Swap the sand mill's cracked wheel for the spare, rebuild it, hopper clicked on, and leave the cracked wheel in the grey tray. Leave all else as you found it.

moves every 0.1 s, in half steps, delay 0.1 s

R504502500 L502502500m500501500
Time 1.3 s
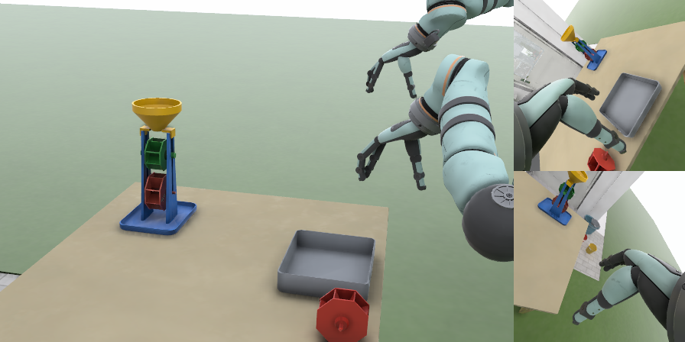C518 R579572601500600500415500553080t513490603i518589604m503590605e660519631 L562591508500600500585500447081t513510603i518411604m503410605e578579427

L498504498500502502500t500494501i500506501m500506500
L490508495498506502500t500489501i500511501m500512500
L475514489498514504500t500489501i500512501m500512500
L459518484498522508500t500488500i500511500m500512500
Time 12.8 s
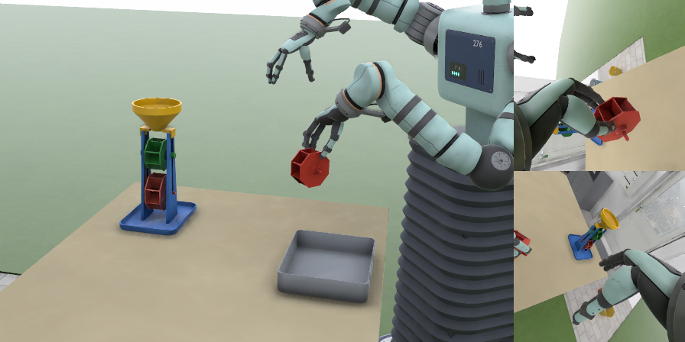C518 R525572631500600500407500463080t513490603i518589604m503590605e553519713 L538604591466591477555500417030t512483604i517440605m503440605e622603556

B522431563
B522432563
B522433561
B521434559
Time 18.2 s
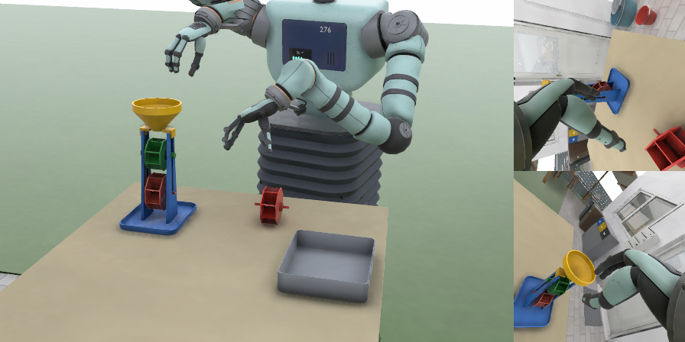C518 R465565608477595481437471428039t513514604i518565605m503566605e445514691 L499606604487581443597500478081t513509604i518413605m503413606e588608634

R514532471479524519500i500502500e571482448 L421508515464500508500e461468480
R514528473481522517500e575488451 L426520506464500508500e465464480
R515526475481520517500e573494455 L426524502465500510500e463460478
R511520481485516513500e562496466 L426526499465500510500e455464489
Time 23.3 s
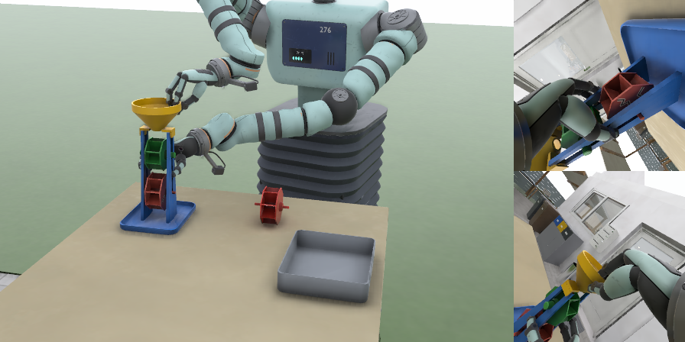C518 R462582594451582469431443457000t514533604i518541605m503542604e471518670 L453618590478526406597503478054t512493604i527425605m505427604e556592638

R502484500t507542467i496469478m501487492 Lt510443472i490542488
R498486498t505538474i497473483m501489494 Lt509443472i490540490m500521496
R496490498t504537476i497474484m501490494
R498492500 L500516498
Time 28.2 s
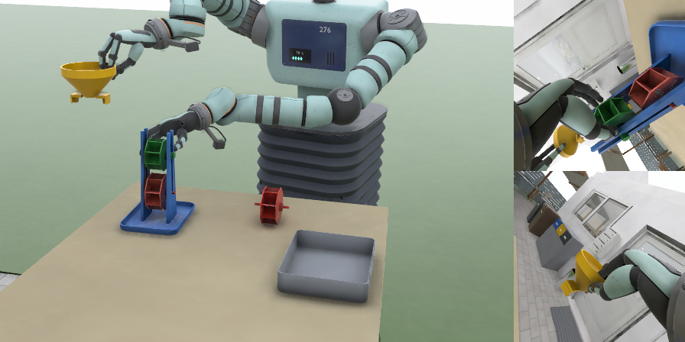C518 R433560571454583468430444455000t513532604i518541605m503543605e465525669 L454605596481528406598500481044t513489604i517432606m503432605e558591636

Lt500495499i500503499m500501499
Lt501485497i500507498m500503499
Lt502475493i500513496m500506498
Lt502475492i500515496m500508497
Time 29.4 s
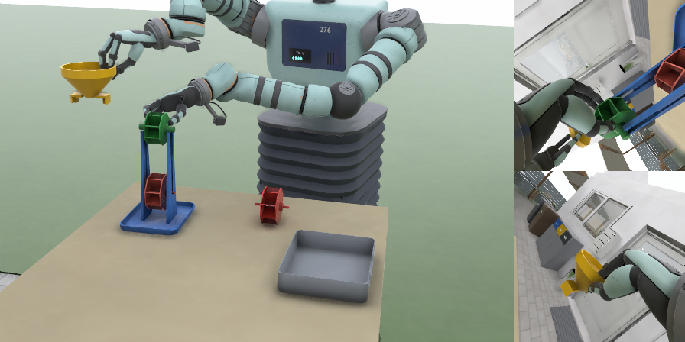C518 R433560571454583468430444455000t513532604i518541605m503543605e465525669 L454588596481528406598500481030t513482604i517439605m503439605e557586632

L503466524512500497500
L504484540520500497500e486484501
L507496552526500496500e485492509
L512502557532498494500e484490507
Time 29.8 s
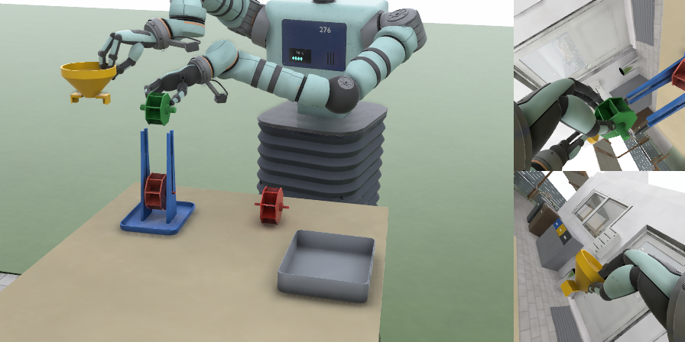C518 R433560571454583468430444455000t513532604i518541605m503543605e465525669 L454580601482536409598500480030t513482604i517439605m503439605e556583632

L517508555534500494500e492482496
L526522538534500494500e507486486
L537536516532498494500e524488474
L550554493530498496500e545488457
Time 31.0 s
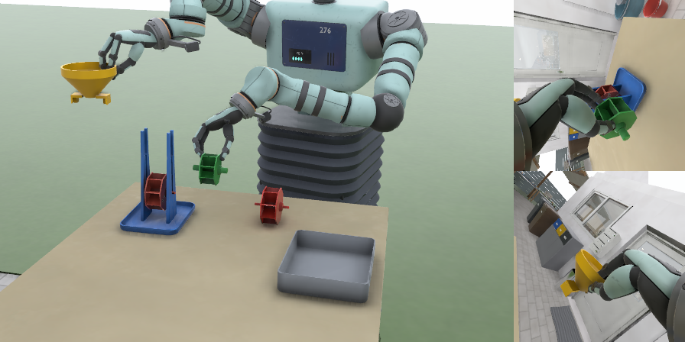C518 R433560570454583468430444455000t513532604i518541605m503543605e465525669 L483613599488583446598501481030t513482604i517439605m503439605e582592622

L529554482510500497500
L513550491
L504544498t500484496i500510498m501506499
L500534502t500497500i500502500m500501500
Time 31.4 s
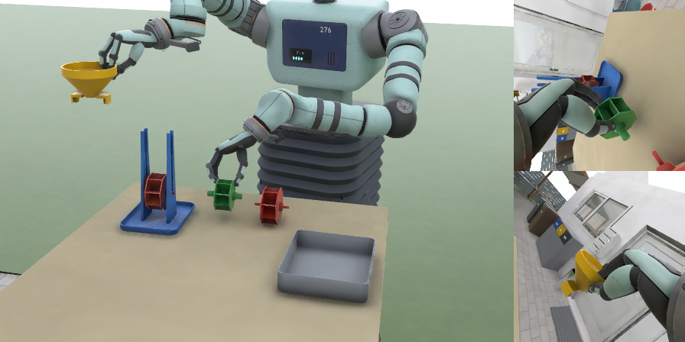C518 R433560570454583469430444455000t512532604i518541605m504543605e465525669 L490625594490587452598501481030t513482604i517439605m503439605e588595623

L500520504t500501500i500499500m500499500
L500510502t500501500i500499500m500499500
Lt500501500i500498500m500498500
Lt500502500i500498500m500497500
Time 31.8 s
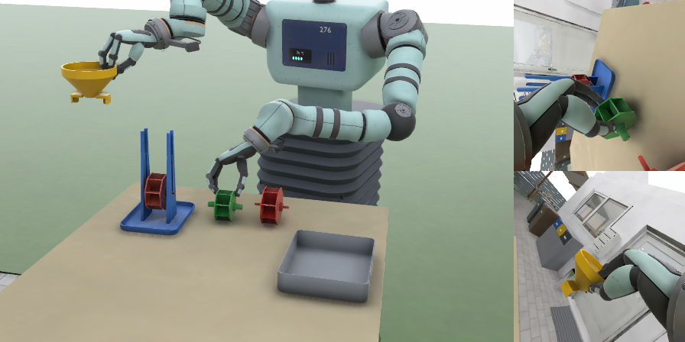C518 R433560570454583468430444455000t512532604i518541605m504543605e465525669 L490630594490587452598501482034t513484605i517437605m503437605e588597624

Lt500508500i500492500m500493500
Lt500509500i500491500m500492500
Li500494500
L500500504t500503500
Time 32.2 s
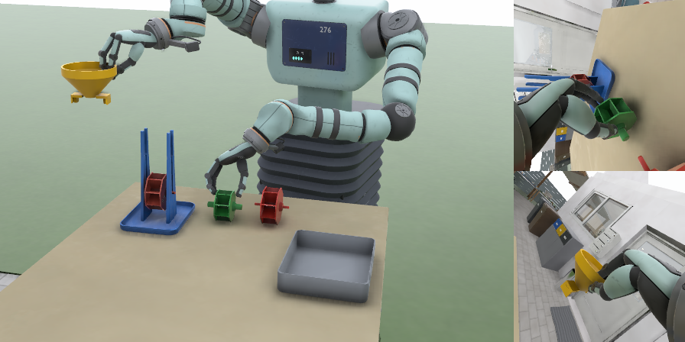C518 R433560570454583469430444455000t512532604i518541605m504543605e465525669 L490630594490587452598501482047t513490605i517431605m503431606e588597624

Li501500500
hold
hold
L500488504
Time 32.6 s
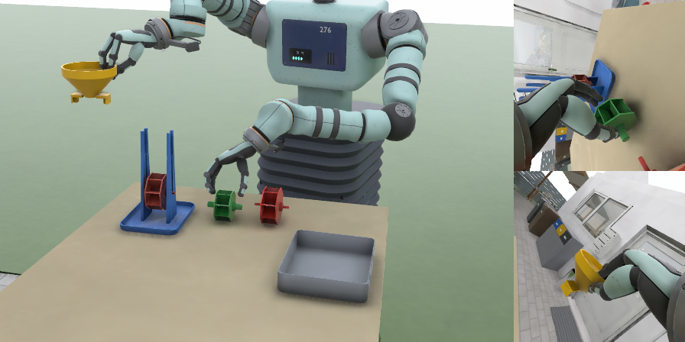C518 R433560570454583469430444455000t512532604i518541605m504543605e465525669 L490630595490587452598501482052t512493605i518429605m503428606e588597624

L500472506
L500458508498500500500
L497450510494500500500
L485464513488500501500
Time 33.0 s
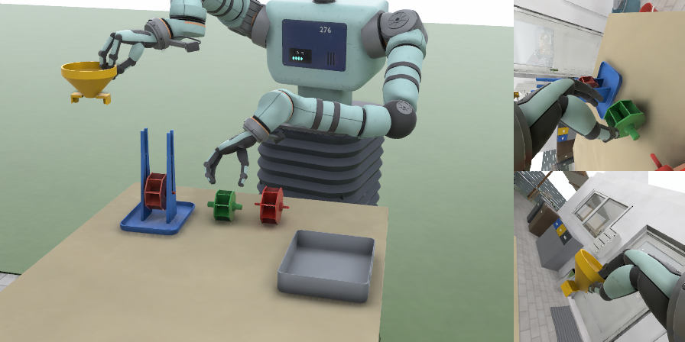C518 R433560570454583469430444455000t512532604i518541605m504543605e465525669 L490622596490587451598501481052t513493605i518429605m503428606e588595623

L473484514482500503500
L461500514476498505500
L453510517468498506500
L447514519464500506500
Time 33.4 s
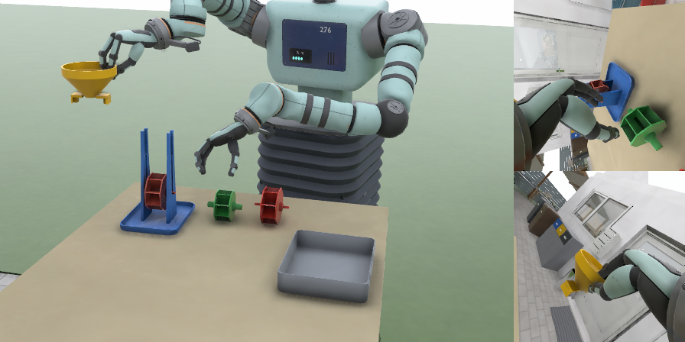C518 R433560570454583469430444455000t512532604i518541605m504543605e465525669 L483619598488578439598501482052t513493605i518429605m503428606e584595624

L445514519464500506500
L447514519464500506500
L447516517462500506500
L445516517462500506500
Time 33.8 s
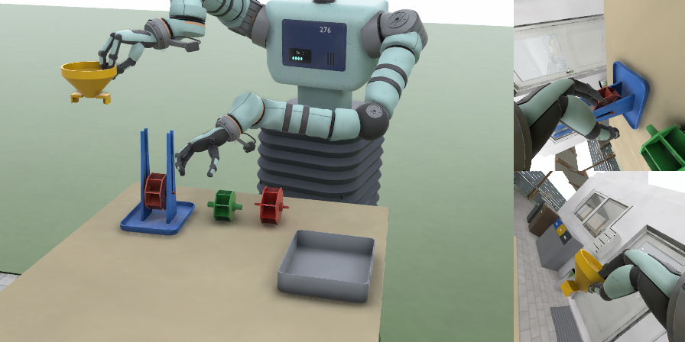C518 R433560571454583469430444455000t512532604i518541605m504543605e465525669 L471621601485559420598501482052t513493605i518429605m503428606e574599630

L445516519464500506500
L449514517466498506500
L457514515470500504500
L471512512478500503500e465482514
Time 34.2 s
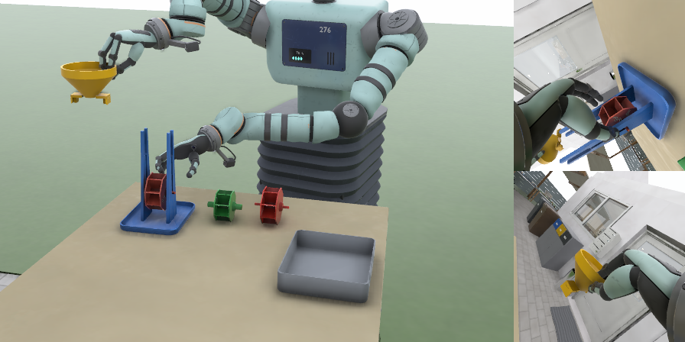C518 R433560571454583469430444455000t512532604i518541605m504543605e465525669 L459623604484536408599500483052t513493605i518429605m503428606e563600639

L482506507486500503500e476482501
L492502502e488486497
hold
Ri496468476
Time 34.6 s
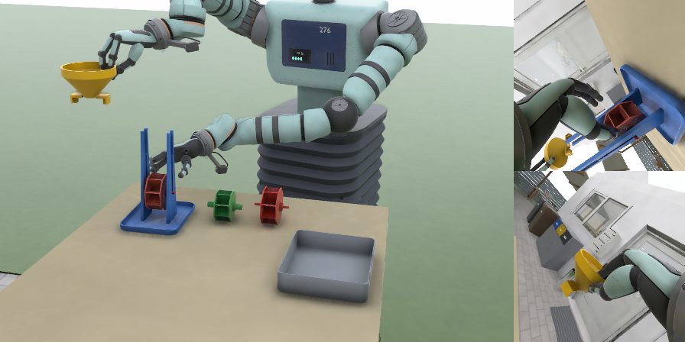C518 R433560571454583468430444455000t512532604i518541605m504543605e465525669 L455624605483527405598500483052t513493605i518429605m503428606e558598642

hold
hold
hold
L502504500
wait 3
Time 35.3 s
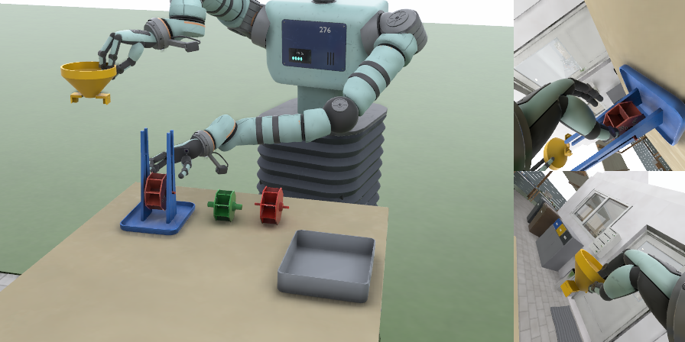C518 R433560571454583468430444455000t512532604i518541605m504543605e465525669 L456624605483527405598500482052t513493605i518429605m503428606e558598642

L500504492
L497506482e491478487
L497508476e489470481
L496510474e487468483
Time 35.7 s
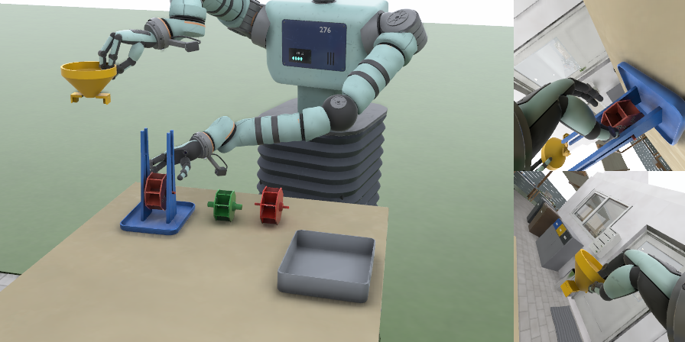C518 R433560571454583468430444455000t512532604i518541605m504543605e465525669 L455625603483527405598500482052t513493605i518429605m503428606e557597642

L497510476e487472487
L497506480t500498500i500503500m500503500e489476489
L499504488t500493500i500509500m500509500e493480488
Lt500489500i500512500m500512500e495482490
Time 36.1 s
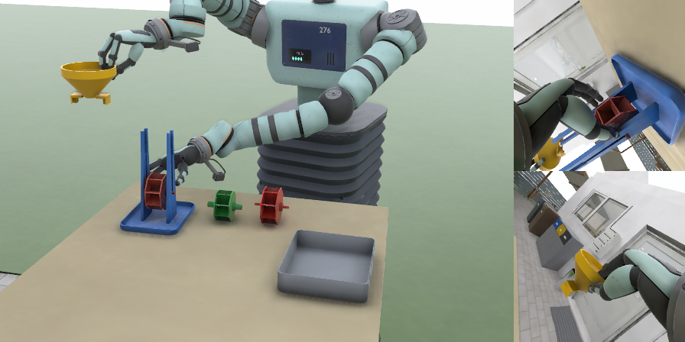C518 R433560571454583468430444455000t512532604i518541605m504543605e465525669 L454626598483527405598500482050t513492605i518430605m503429606e554592640

Lt500489500i500512500m500512500
L500502500t500490500i500505500m500506500
Lt500497499m500501499
Rt510547457m500485491 Lt501486497i499509498m501504498
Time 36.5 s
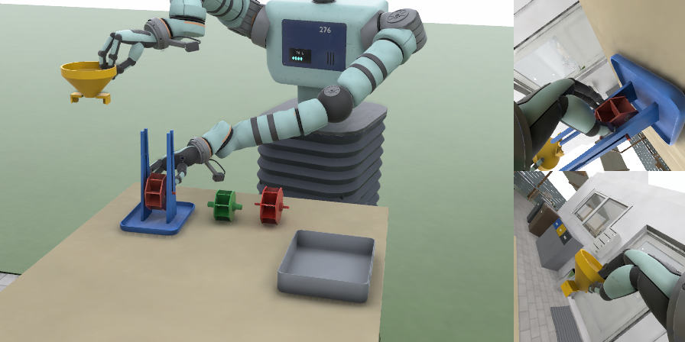C518 R433560571454583468430444455000t512532604i518541605m504543605e465525669 L454626597483527405598500482033t512485605i518439606m503439606e554591639

L502502500t502477493i499516495m501508497
Lt502474492i499518495m500509497
L502500500t502473491i499519494m500512497
L500486500
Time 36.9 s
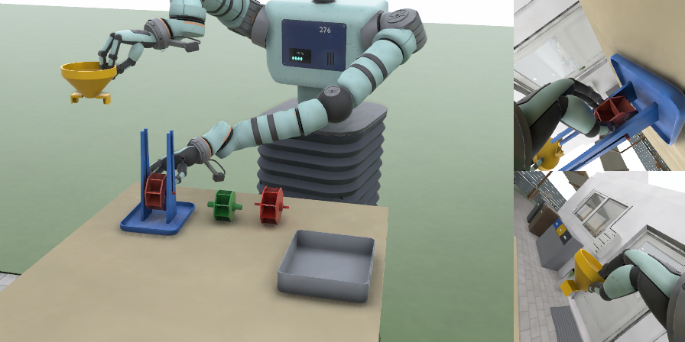C518 R433560571454583468430444455000t513533604i518541605m505543605e465525669 L454626597483527405598500482030t513483604i518440605m503440605e554591639

L500470500
L502448502i500519494
L502428502
L500418502
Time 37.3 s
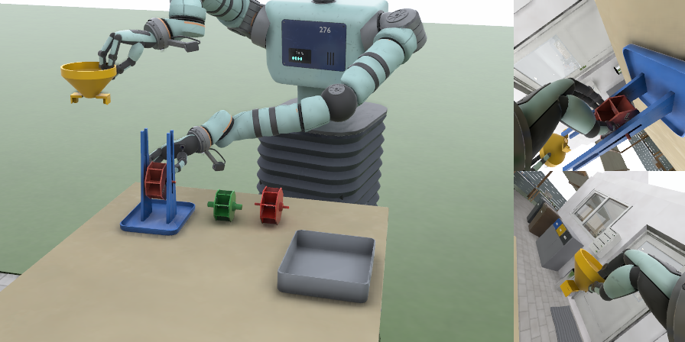C518 R433560571454583468430444455000t513533604i518541605m505543605e465525669 L454617597483528405598500482030t513483604i518440605m503440606e556589636

L500416500e506456468
L502416500e504454468
L502416502e500456474
L502416502e499454478
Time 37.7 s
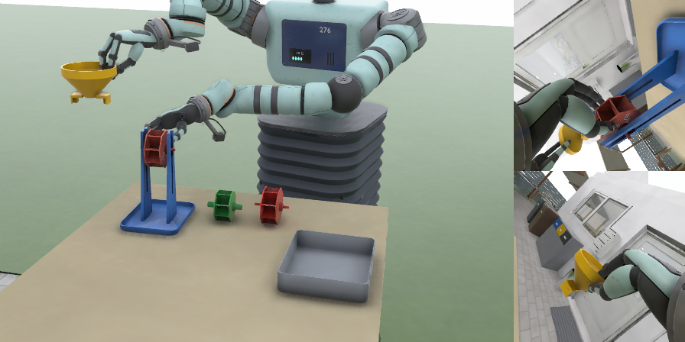C518 R433560571454583469430444455000t513533604i518541605m505543605e465525669 L454599597483528405598500482030t513483604i518441605m503440606e557582630

L500416500
L498428494502500500500
L495444486506500500500
L490460469512500499500
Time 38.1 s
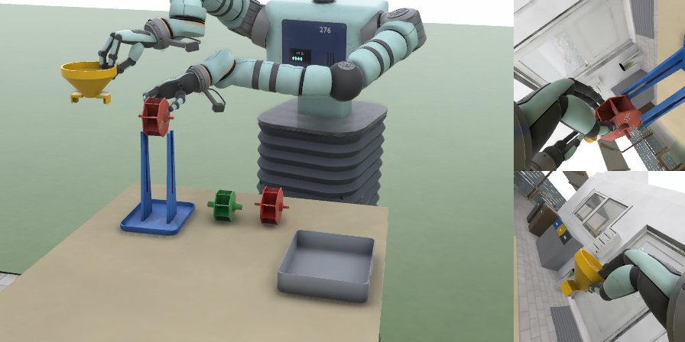C518 R433560571454583468430444455000t513533604i518541605m505543605e465525669 L453582596483529406598500482030t513483604i518441605m503440606e557574626

L487474451518500497500
L501486446520500497500
L521498449518500499500
L551512449516500499500
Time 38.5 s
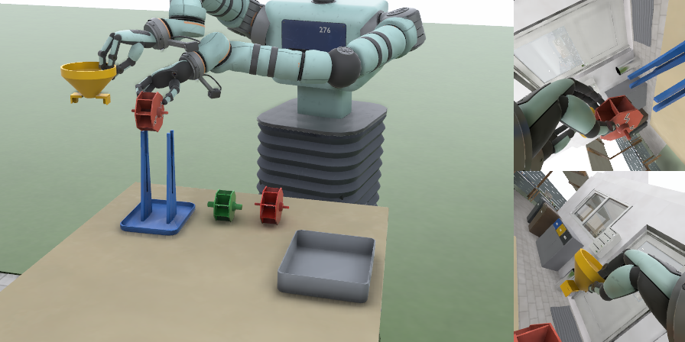C518 R433560571454583468430444455000t513533604i518541605m505543605e465525669 L452577586484542411598500482030t513483604i518441605m503440606e555566625

L575524449514500497500e564496458
L589532448514500497500
L591536448514500497500
L591536450514500497500
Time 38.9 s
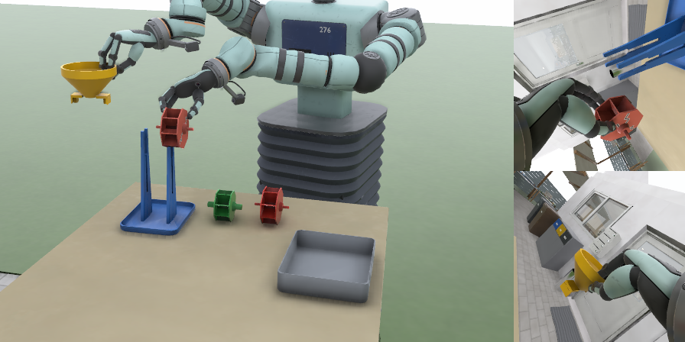C518 R433560570454583468430444455000t513533604i518541605m505543605e465525669 L468583574485551416598500482030t513483604i518441605m503440606e567567617

L591534450514500497500
L589534450514500497500
L589536450514498497500
L591536450514498497500
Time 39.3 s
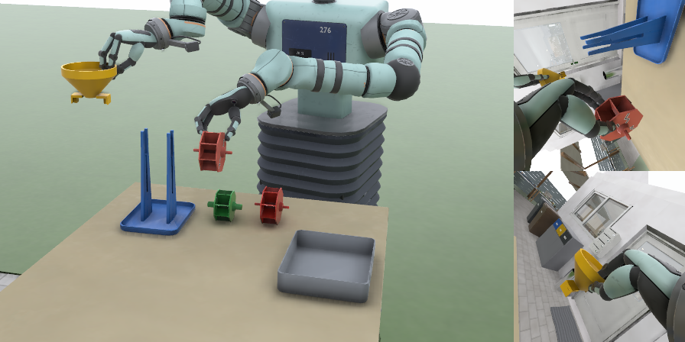C518 R433560570454583468430444455000t513533604i518541605m505543605e465525670 L488590563486560422598500482030t513483604i518441605m503440606e585570611

L591534448512500497500
L589534448512500497500
L587536451514500497500
Ri496469477m500485490 L589534450514500497500
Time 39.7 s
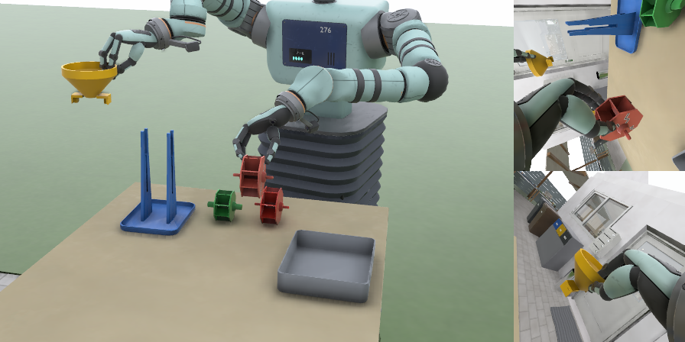C518 R433560570454583468430444455000t513533604i518541605m505543605e465525670 L508598551487568428598500482030t513483604i518441605m503440606e600569609

L589534450514500497500
L587534451514500497500
L587534453514498497500
L583532455512498497500
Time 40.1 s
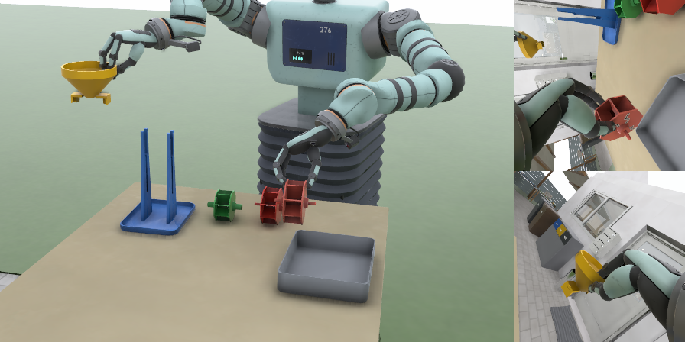C518 R433560570454583469430444455000t512532604i518541605m504543604e465525669 L527606540488576436598500482030t513483604i518441605m503440606e609569610

L576530459510500497500
L554520471508500498500
L531514484
L514506493
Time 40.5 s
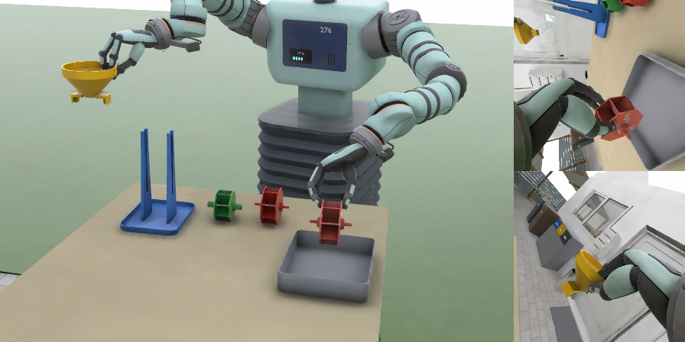C518 R433560570454583469430444455000t512532604i518541605m504543604e465525669 L542612531490580441598500483030t513483604i518441605m503440606e611572611

L504502500500500500500
hold
hold
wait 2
L498498506
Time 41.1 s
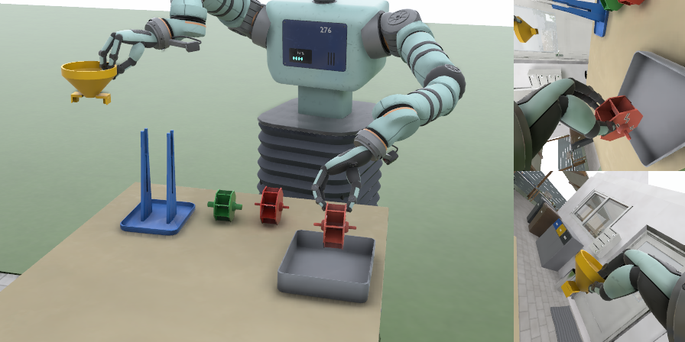C518 R433560570454583469430444455000t512532604i518541605m504543604e465525669 L543612531489581442598500483030t513483604i518441605m503440606e610572611

hold
L498498506
hold
hold
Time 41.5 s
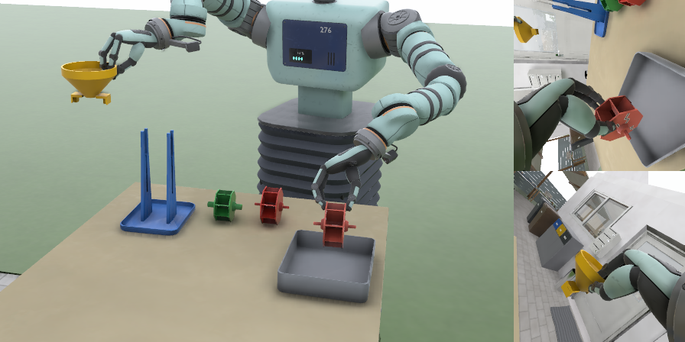C518 R433560570454583469430444455000t512532604i518541605m504543604e465525669 L543612531490581442598500483030t513483604i518441605m503440606e611572611

L498510504
L496524504498500500500
L494542506496500500500
L494552508494500500500
